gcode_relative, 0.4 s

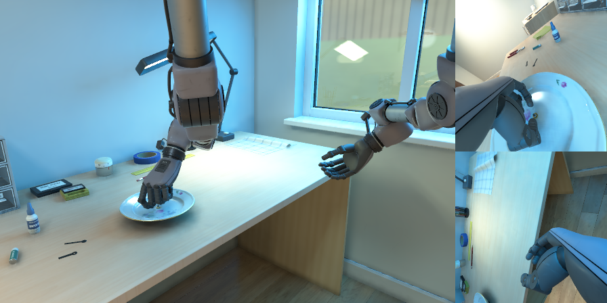R 479 -196 98, -2 99 -17, 53 -13 -84, 27, tips 15 26 124, 22 68 126, 5 68 125, -13 68 122, -33 69 110. L 392 317 26, 0 0 -100, 78 -63 0, 12, tips 16 -27 108, 23 -65 109, 5 -43 74, -11 -40 66, -27 -38 59. Base. Camera -456 217 430, 95 -11 -29, -12 -99 -2

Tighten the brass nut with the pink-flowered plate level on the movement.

T1 G91 G1 X0.0 Y0.0 Z0.0 A0.0 B0.0 C0.0 S27.3
T2 G91 G1 X1.0 Y1.0 Z-5.0 A0.0 B0.0 C0.0 S10.1
T2 M100 (thumb) 0.3 -1.4 0.7
T2 M100 (index) 0.1 1.1 -0.1
